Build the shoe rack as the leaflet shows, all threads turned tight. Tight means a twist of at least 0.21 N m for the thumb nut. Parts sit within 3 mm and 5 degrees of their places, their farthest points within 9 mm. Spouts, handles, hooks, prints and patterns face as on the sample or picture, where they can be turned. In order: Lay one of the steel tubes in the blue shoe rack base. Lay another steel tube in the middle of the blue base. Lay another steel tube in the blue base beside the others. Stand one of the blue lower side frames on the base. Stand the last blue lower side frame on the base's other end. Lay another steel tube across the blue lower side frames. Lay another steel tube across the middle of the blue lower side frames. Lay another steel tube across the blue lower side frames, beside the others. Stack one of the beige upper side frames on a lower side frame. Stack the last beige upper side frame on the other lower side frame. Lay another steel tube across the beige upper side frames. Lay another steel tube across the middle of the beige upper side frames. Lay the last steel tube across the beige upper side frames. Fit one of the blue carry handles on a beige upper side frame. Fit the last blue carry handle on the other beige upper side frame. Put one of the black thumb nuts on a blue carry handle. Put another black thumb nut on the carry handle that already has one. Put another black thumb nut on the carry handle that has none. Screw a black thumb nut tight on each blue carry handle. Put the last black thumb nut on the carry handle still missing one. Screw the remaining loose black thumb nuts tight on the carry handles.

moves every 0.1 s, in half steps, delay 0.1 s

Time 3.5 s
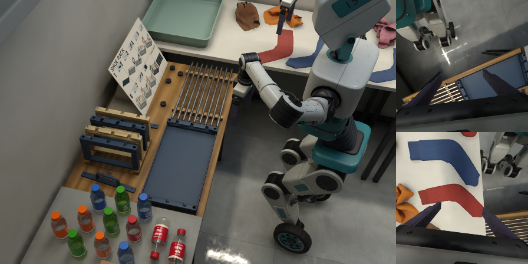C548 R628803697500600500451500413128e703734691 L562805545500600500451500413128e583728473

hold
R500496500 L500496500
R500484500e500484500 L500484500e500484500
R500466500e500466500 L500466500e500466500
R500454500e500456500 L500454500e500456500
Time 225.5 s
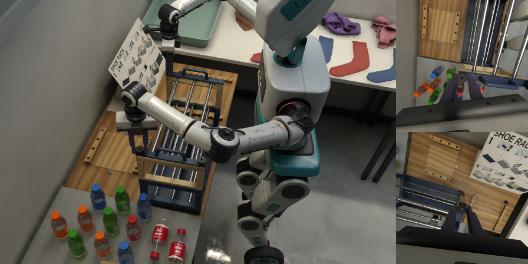C548 R488782579500600500524500597028e541714633 L467782474500600500599500489029e532726437

R500502500500604500500 L500500500500604500500
R500502500500604500500e509478492 L500500500500604500500
R500502500501604499500 L500500500500606500500
R500502500501604499500 L500500500500606500500
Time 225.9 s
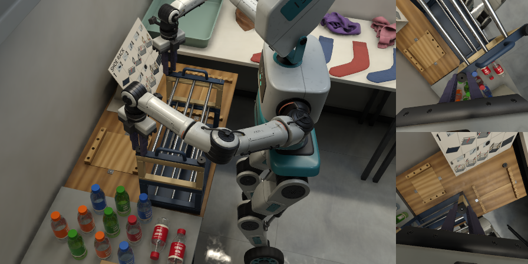C548 R488782579500600500591500543028e543710631 L467782474500600500554500416029e531728436

R500502500501604499500 L500500500500606500500
R500502500501604499500 L500500500500606500500
R500502500501596499510 L500500500500598500510e499498501
R501502501501560499500 L500500500500560500509
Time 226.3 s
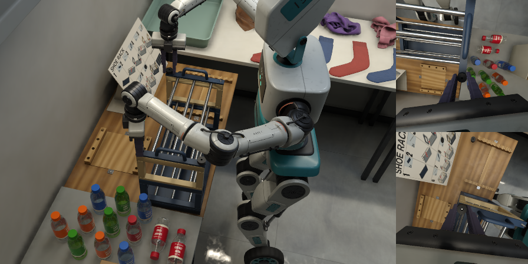C548 R488782579500600500597500476028e544706629 L467782474500600501488501401029e531729436

L500500500500522500500
hold
R500500500500500500500
hold
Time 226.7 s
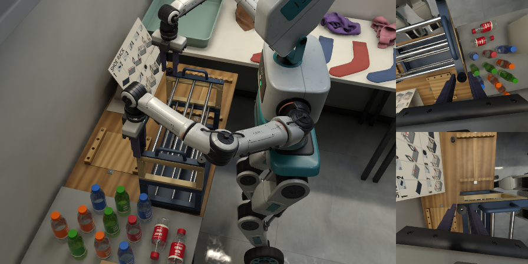C548 R488782580501600500591499459038e544706629 L467782474500600501470501405038e531729436

R499498499500492500500 L500500500500492500500
R499498499500456500500 L499500501499456499500
R500500500500418500500 L499500501499418499500
R500500503499400499500 L500500500499400501500
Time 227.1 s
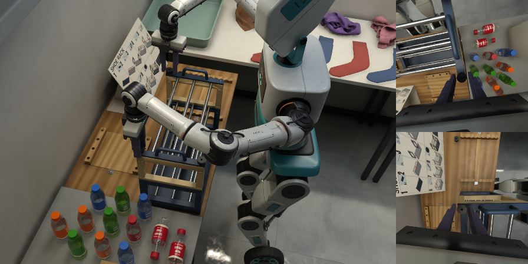C548 R488782579500600500598500481038e543707630 L467782474501600500492500400038e531728437

R500500500499396499500 L500500500499396501500
R500500500499396501500e497514508 L500500500500396500500
R500500500499396501500 L500500500500396500500
R500500500500396500500 L500498500500396500500e506486500
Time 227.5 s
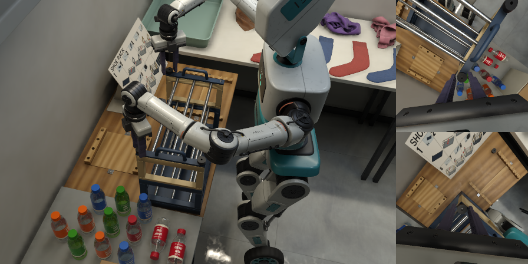C548 R488782579501600500583500556038e542711632 L467782474500600500565500424038e531728437

R500500500500396500500 L500500500501396501500
R500500500499396501500 L500500500500396500500
R500502500500396500500 L500500500500396500500
R500500500500398500500 L500500500500396500500
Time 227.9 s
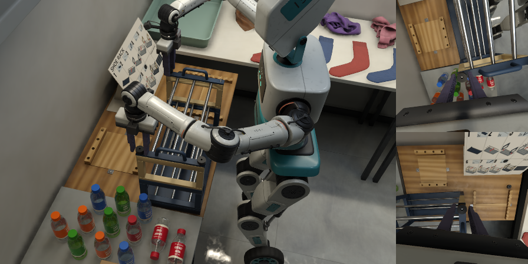C548 R488782579500600500519500598038e541716633 L467782474500600500600500492038e531725437

R500500500500398500500e496512504 L501500499500396500500
R500500500499396499500 L500500500500396500500
R500500500499396499500 L500500500500396500500
R500500500499396501500 L500500500500396500500
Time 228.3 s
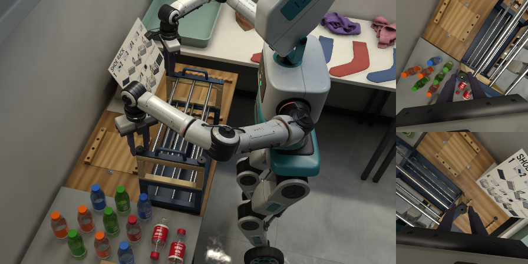C548 R488782579501600500437501577038e539719634 L467782474500600500569500572038e532724437

R500500500499396501500e498510504 L500500500500398500500
R500500500500396500500 L500500500500398500500e504488502
R500500500500396500500 L500500500500396500500
R500500500500396500500 L500500500499396501500
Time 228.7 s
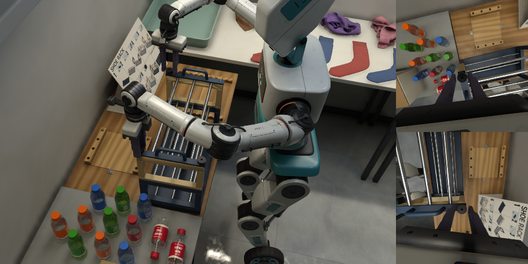C548 R488782579500600500402500519038e539722635 L467782474500600500508500600038e532722438

R500500500500396500500 L500500500499396501500
R500502500499398499500 L500500500500396500500
R500500500500398500500e497508500 L500500500500396500500
R500500500500396500500 L500500500500396500500
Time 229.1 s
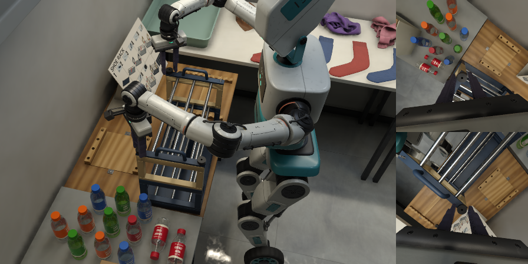C548 R488782579501600500422500437038e538725635 L467782474500600500428500569038e533721438

R500498500500396500500 L500500500500396500500e504486504
R500500500500396500500 L500500500500396500500
R500502500500396500500 L500500500500396500500
R500502500500396500500e499506501 L500500500500398500500
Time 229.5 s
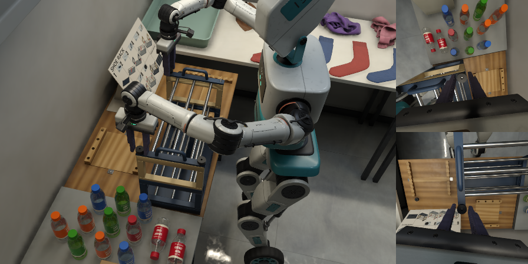C548 R488782579500600500481500402038e537727635 L467782474500600500400500508038e533719438

R500500500500404500500 L500500500500404500500
R500500500500440500500 L501500501500440500500
L500500500500478500500
R500500500500496500500
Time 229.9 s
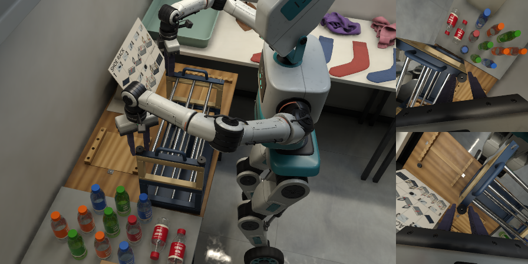C548 R488782579500600500536500407038e537728635 L467782474500600500412500453038e534717439

R500500500500500500500
hold
R500498500
R500498500500500500462 L500500500500500500462
R500498500
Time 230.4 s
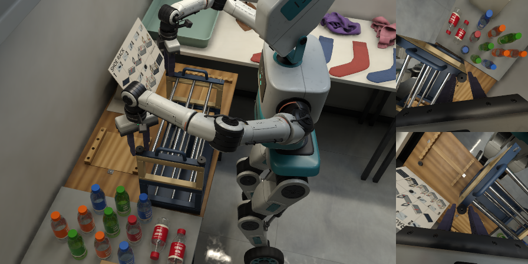C548 R488782579501600500536500407038e537728635 L467782474500600500412500453038e534717439

hold
hold
hold
hold
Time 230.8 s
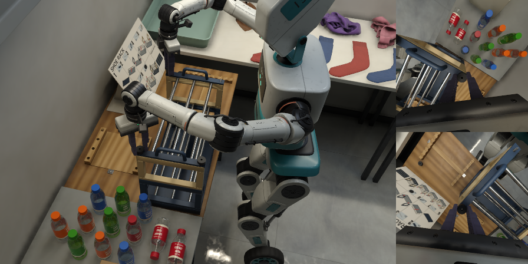C548 R488782579500600500536500407028e537728635 L467782474500600500412500453029e534717439

R500500500500508500500 L500500500500508500500
R500500500500544500500 L500500500500544500500
R500500500500582500500 L500500500500584500500
R500500500500600500500 L500500500500600500500
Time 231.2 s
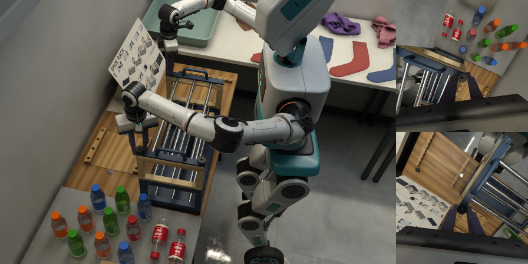C548 R488782579500600500505500400028e537727635 L467782474500600500401500484028e533719438

R500500500500604500500e506486500 L500500500500602500500
R500500500500604500500 L500500500500604500500e499506499
R500500500500604500500 L500500500500604500500
R500500500500604500500 L500500500500604500500
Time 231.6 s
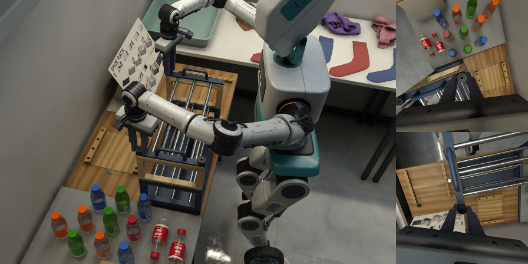C548 R488782579500600500433500426028e538725635 L467782474500600500419500558028e533720438

R500500500500604500500 L500500500500604500500
R500500500500604500500 L500500500500604500500
R500500500501604499500e504484496 L500500500500604500500
R500500500501604499500 L500500500500604500500
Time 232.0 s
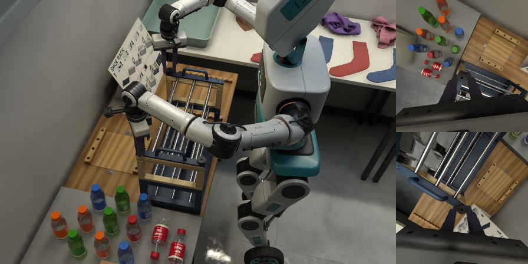C548 R488782579500600500400500495028e539722635 L467782474500600500484500599028e532723437

R501500501500604500500 L500500500500604500500e500502500
R501500501500604500500 L500500500500604500500
R500500500500604500500 L500500500500604500500
R500500500500604500500e504482496 L499500499500604500500
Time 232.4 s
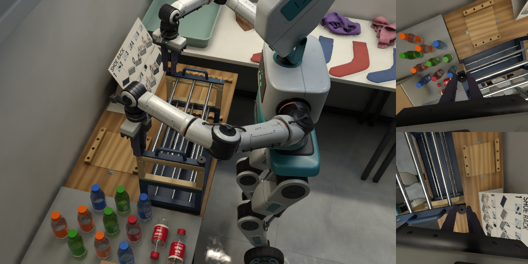C548 R488782580500600500426500567028e539720634 L467782474500600500558500581028e532724437

R500500500500602500500 L500500500500604500500
R500500500500602500500 L500500500500604500500
R500500500500604500500 L500502500500606500500
R500500500500604500500e506482495 L500502500500604500500
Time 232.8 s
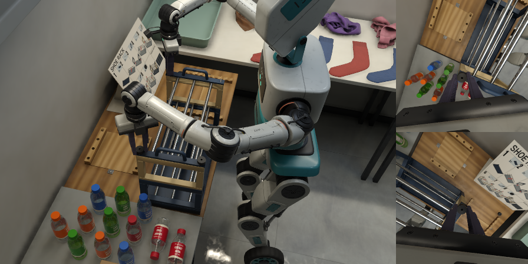C548 R488782580500600500495500600028e541716634 L467782474500600500599500516028e532726437

R500500500500604500500 L500502500500604500500
R500500500500604500500 L500502500500604500500
R500500497500604500500 L500502500500604500500
R500500497500604500500e506480492 L500502500500604500500e500500500
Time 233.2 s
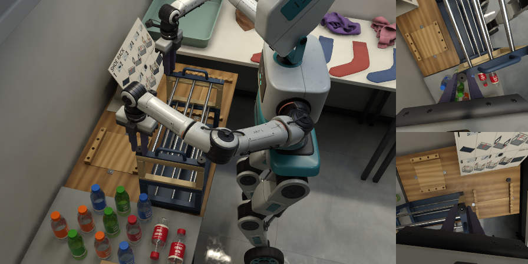C548 R488782580500600500567500574028e542713632 L467782474500600500581500442028e531728437

R500500500499604499500 L500502500500604500500
R500500500500604500500 L500502500500604500500
R500500500500604500500 L500502500500604500500
R500500500500604500500e508478488 L500502500500604500500
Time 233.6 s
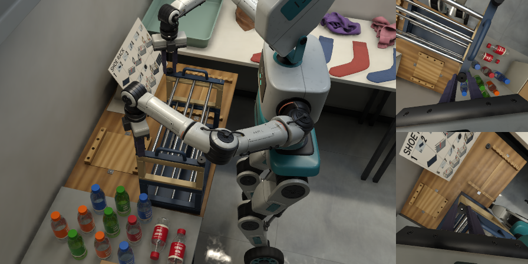C548 R488782580500600500600500505028e543709631 L467782474500600500516500401028e531728436

R500500500500596500510 L500502500500598500510
R500500500500560500500 L500502500500562500500
hold
hold
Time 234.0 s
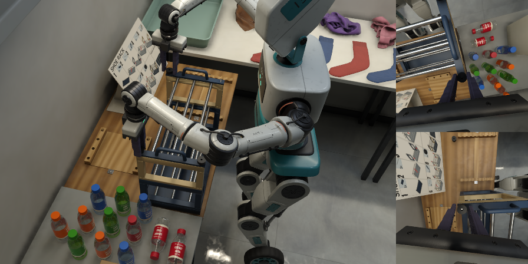C548 R488782580500600500592500460038e544706629 L467782474500600500469500405032e531729437

R500500500500500500500
hold
R500500500500492500500 L500498500500494500500
R500500500500456500500 L500498500500456500500
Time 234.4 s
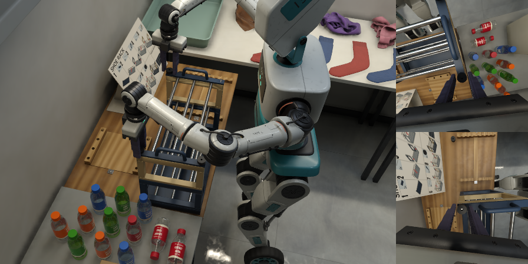C548 R488782580500600500592500462038e544706629 L467782474500600500471500404038e531729436

R500500500500418500500 L500498500500416500500e503490500
R500500500500400500500 L500498500500400500500
R500500500500396500500 L499500501500398500500
R499500501500396500500 L499500501500396500500
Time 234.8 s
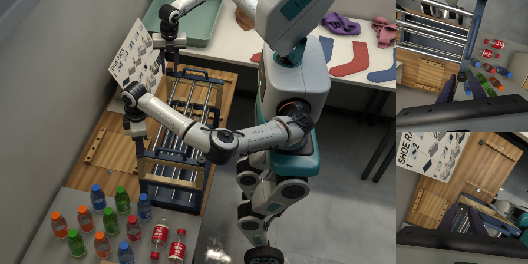C548 R489782579500600500596500530038e543710631 L467782474500600500539500408038e531728437

R499500501500396500500 L500500500500396500500
R500502500500396500500e496512504 L500500500500396500500
R500502500500396500500 L500500500500396500500
R501500499500396500500 L500500500500396500500e506486500
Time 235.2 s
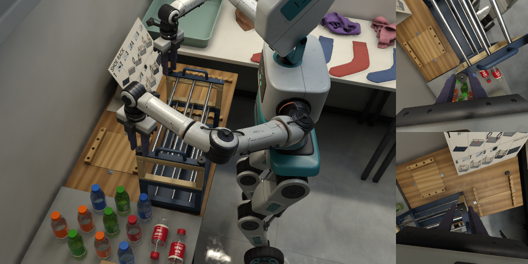C548 R488782579501600500537500593038e541714633 L467782474500600500596500472038e531727437

R500500500499398501500 L500500500500396500500
R500500500499398501500 L500498500500396500500
R500500500500396500500 L500500500500396500500
R500500500500396500500 L500502500500396500500
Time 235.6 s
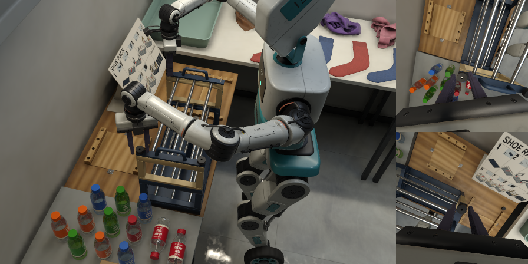C548 R488782579500600500471500596038e540718634 L467782474500600500592500539038e532725437

R500500500500396500500e497510503 L500500500500398500500
R500500500500396500500 L500498500499398501500
R500500500500396500500 L500500500499396501500
R500500500500396500500 L500502500500396500500
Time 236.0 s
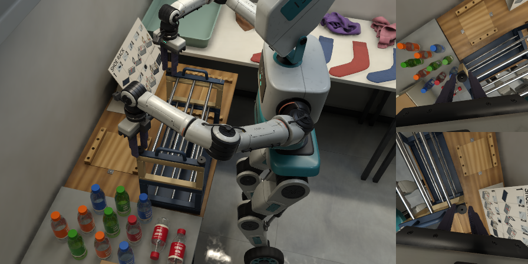C548 R488782580500600500407500538038e539721635 L467782474500600500528500596038e532724437

R500500500500396500500 L500500500500396500500
R500500500500396500500e499508501 L500500500500396500500e504488502
R500502500500398500500 L500500500500396500500
R500500500500398500500 L500498500500396500500
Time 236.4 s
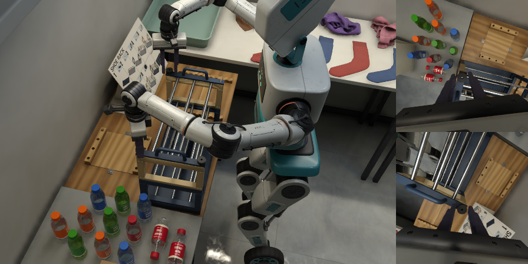C548 R488782579500600500404500471038e538723635 L467782474500600500461500592038e532722438

R500500500500396500500 L500500500500396500500
R500500500500396500500 L500500500500396500500
R500500500500396500500e497506500 L500500500500396500500
R500500500500396500500 L500500500500396500500
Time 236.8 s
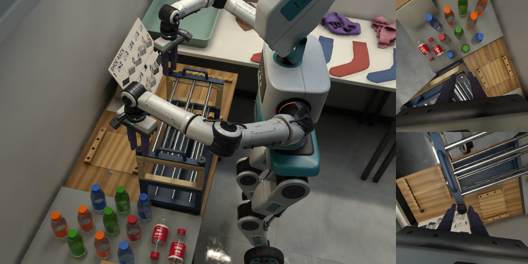C548 R488782579500600500453500412038e538726635 L467782474500600500407500537038e533720438

R500500500500396500500 L500500500500398500500e504484504
R500500500500396500500 L500500500500398500500
R500500500500404500500 L500500500500404500500
R500502500500440500500 L500500500500440500500
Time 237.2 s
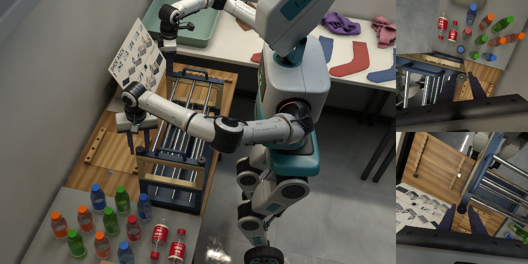C548 R488782579500600500533500406038e537728635 L467782474500600500409500458038e534718439

L500500500500478500500
hold
R500500500500500500500
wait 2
R500500500500500500462 L500500500500500500461
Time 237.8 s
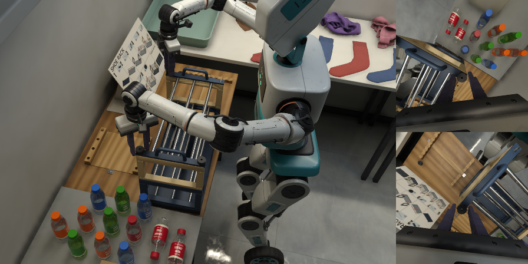C548 R488782579500600499536499407038e537729635 L467782474500600500411500454038e534717439

hold
hold
hold
R500500500500508500500 L500500500500508500500
R500500500500544500500 L500500500500544500500
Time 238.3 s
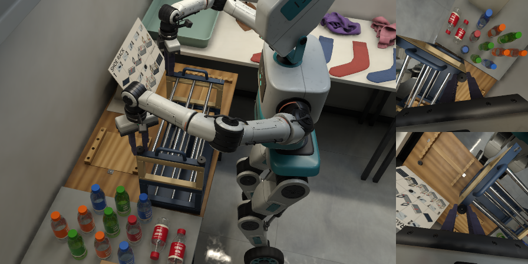C548 R488782579500600499536499407028e537729635 L467782474500600500411500455029e534717439

R500500500501582499500e504486499 L500500500500582500500
R500500500501600499500 L499500499500600500500
R500500500500604500500 L499500499500604500500
R500500500500604500500 L500500500500604500500
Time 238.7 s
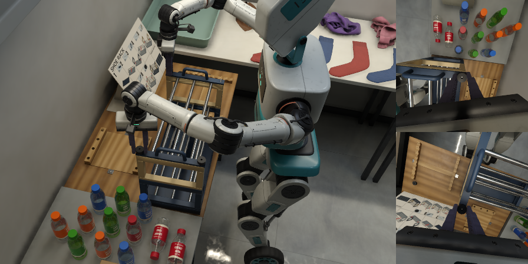C548 R488782579500600500476500403028e537726635 L467782474500600501401500514029e533720438

R500500500500604500500 L500500500499604501500
R500500500500604500500e504486499 L500500500499604501500
R500500500500604500500 L500500500500604500500e497506500
R500500500500604500500 L500500500500604500500
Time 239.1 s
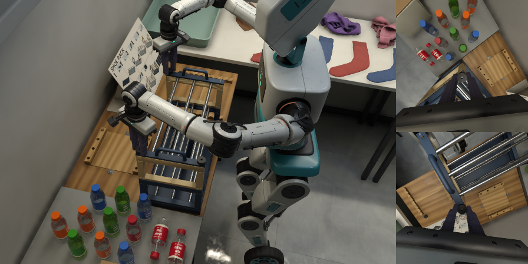C548 R488782579500600500410500457028e538724635 L467782474500600500448500585029e533722437

R500500500501604499500 L500500500500604500500
R500500500501604499500 L500500500500602500500
R500500500500604500500 L499500499500602500500
R501500501500604500500e507482499 L500500500500604500500e499502501
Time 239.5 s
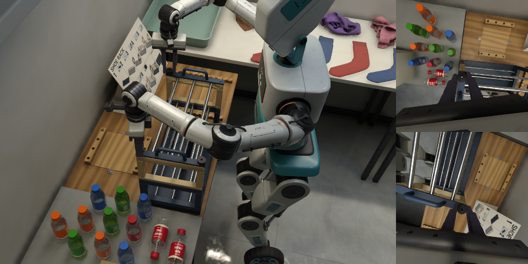C548 R488782579500600500403500524028e539722635 L467782474500600500513500599028e532724437

R500500500500604500500 L500500500500604500500
R500500500500604500500 L500500500500604500500
R500500500500604500500 L500500500500604500500
R500500500500604500500 L500500500500604500500
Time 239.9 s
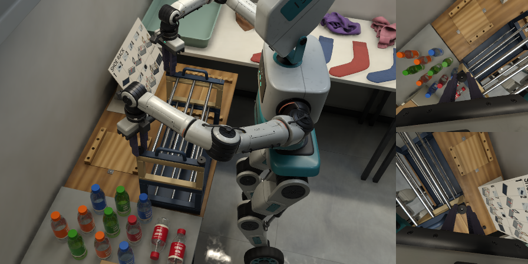C548 R488782580500600500448500586028e540718634 L467782474500600500579500561028e532725437

R500500500500604500500e506480495 L500500500500604500500
R500500500500602500500 L500500500500604500500
R500500500500602500500 L500502500500604500500
R500500500500604500500 L500502500500604500500
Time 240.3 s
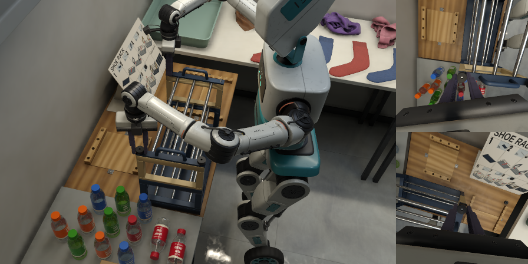C548 R488782580500600500523500597028e541715633 L467782474500600500599500487028e531727437

R500500500500604500500 L500502500500604500500e500500500
R500500500500604500500 L500502500500604500500
R500500500500604500500 L500502500500604500500
R499500499500604500500e508476488 L500502500500604500500
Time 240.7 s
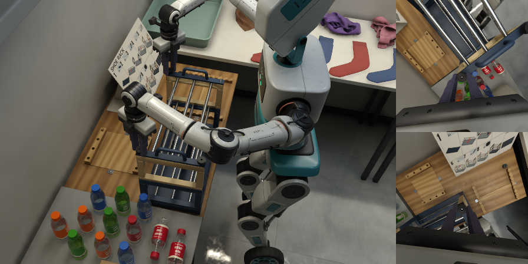C548 R488782580500600500590500543028e542712632 L467782474500600500553500415028e531728437

R500500500500604500500 L500502500500604500500
R500500500500604500500 L500502500500604500500
R500500500500596500500 L500502500500596500500
R500500500500560500500 L500502500500560500500
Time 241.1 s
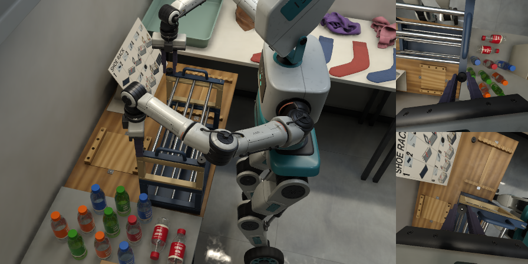C548 R488782580500600500597500477028e544707630 L467782474500600500488500401028e531729437

R500500500500522500500 L500502500500522500500
hold
hold
R500500500500500500510 L500502500500500500510
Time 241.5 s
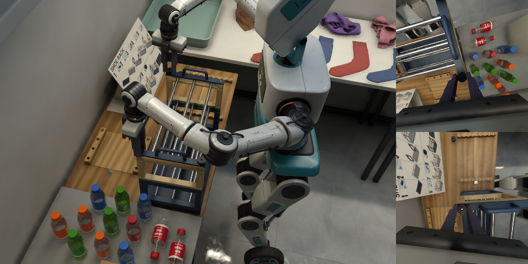C548 R488782580500600500592500460028e544707630 L467782474500600500470500405028e531729437

hold
hold
hold
hold
hold
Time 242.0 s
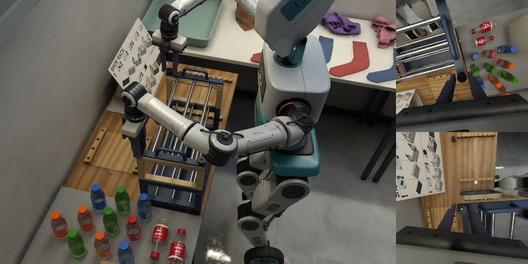C548 R488782580500600500592500460038e544707630 L467783474500600500470500405038e531730437

R500500500500492500500 L500498500500492500500
R500500500500456500500 L500498500500456500500
R500500500500418500500 L500498500500416500500e503490500
R500500500500400500500 L500500500500400500500
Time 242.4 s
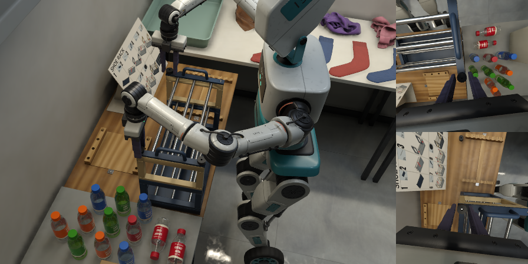C548 R488782580500600500600500491038e543709631 L467782474500600500502500400038e531729437

R500500500500396500500 L500500500500398500500
R500500500500396500500 L500500500500396500500
R499500499500396500500e496514504 L500500500500396500500
R500500500500396500500 L500500500500396500500
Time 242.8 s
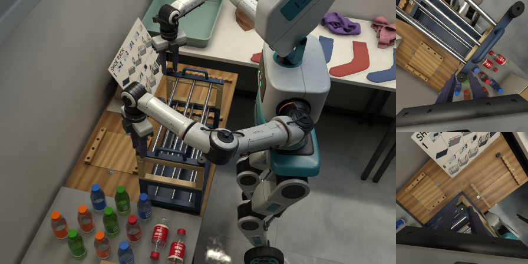C548 R488782580500600500577500564038e542713632 L467782474500600500572500430038e531728437

R500500500500396500500 L500498500500396500500e501490501
R500500500500398500500 L500500500500396500500
R500500500500398500500 L500500500500396500500
R500500500500396500500 L500500500500396500500
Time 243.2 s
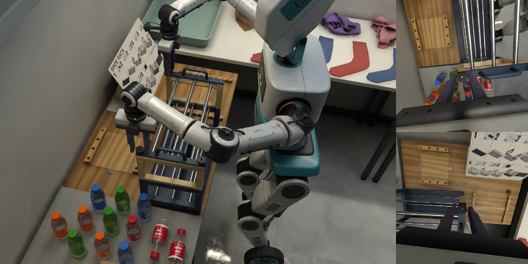C548 R488782579500600500509500600038e540716633 L467782474500600500600500501038e531726437

R500500500499396501500 L500500500500396500500
R500500500499396501500e498510504 L500500500500396500500e503488500
R500500500500396500500 L500500500500396500500
R500500500500396500500 L500500500500396500500
